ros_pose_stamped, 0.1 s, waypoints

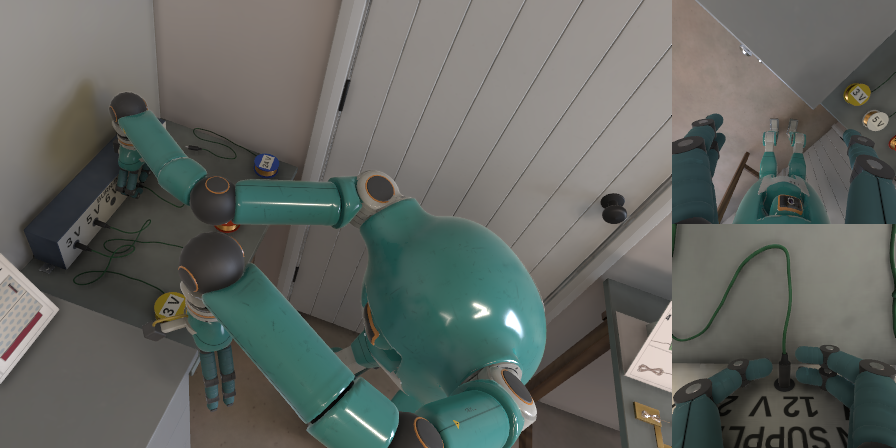R 530 -559 35, -1 0 -100, 58 81 0, 22, tips 0 -20 129, 12 19 131, -12 19 130. L 507 19 273, 0 0 -100, 0 -100 0, 126, tips 0 75 145, 12 -74 147, -12 -74 147. Base. Camera 599 339 986, -40 -53 -75, -90 38 21
right_pose: {position: {x: 0.5296, y: -0.5591, z: 0.0347}, orientation: {x: -0.305, y: -0.953, z: 0.000, w: 0.003}}
right_gripper: {position: 0.0219}
right_thumb: {thumb_x: 0.0000, thumb_y: -0.0200, thumb_z: 0.1291}
right_index: {index_x: 0.0115, index_y: 0.0190, index_z: 0.1306}
right_middle: {middle_x: -0.0115, middle_y: 0.0190, middle_z: 0.1303}
left_pose: {position: {x: 0.5069, y: 0.0192, z: 0.2727}, orientation: {x: 1.000, y: 0.001, z: 0.000, w: 0.000}}
left_gripper: {position: 0.1261}
left_thumb: {thumb_x: 0.0000, thumb_y: 0.0751, thumb_z: 0.1454}
left_index: {index_x: 0.0115, index_y: -0.0740, index_z: 0.1466}
left_middle: {middle_x: -0.0115, middle_y: -0.0741, middle_z: 0.1465}
base: {forward: 0.0000, left: 0.0000, turn_left: 0.000}

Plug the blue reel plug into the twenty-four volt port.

right_pose: {position: {x: 0.4917, y: -0.5833, z: 0.0612}, orientation: {x: -0.311, y: -0.950, z: 0.000, w: 0.003}}
right_gripper: {position: 0.0218}
right_thumb: {thumb_x: 0.0000, thumb_y: -0.0204, thumb_z: 0.1296}
right_index: {index_x: 0.0115, index_y: 0.0194, index_z: 0.1307}
right_middle: {middle_x: -0.0115, middle_y: 0.0191, middle_z: 0.1304}
left_pose: {position: {x: 0.5069, y: 0.0193, z: 0.2728}, orientation: {x: 1.000, y: 0.001, z: 0.000, w: 0.000}}
base: {forward: 0.0001, left: -0.0003, turn_left: 0.000}
